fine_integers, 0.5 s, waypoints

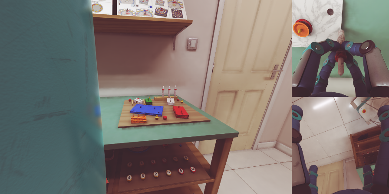R 274 -391 1248, 0 0 -100, 0 100 0, 126, tips 0 -73 123, 72 0 123, 0 72 123, -72 0 123. L -75 840 923, 1 0 -100, -92 -39 -1, 8, tips 0 11 122, 10 0 123, 0 -10 122, -12 0 122. Base. Head 59 16. Camera 124 80 1035, 49 83 -27, 86 -51 0
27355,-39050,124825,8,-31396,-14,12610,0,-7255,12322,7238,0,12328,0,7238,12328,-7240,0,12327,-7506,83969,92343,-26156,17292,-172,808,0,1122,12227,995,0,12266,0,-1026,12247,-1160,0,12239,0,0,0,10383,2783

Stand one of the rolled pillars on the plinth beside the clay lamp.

27185,-39036,124795,9,-31407,-5,12610,0,-7253,12323,7235,0,12329,0,7235,12329,-7235,0,12329,-7447,84031,92308,-26152,17294,-189,0,0,-84,11524,-624,100,11347,-100,773,11146,633,100,11142,-14134,1230,-1821,10375,2786
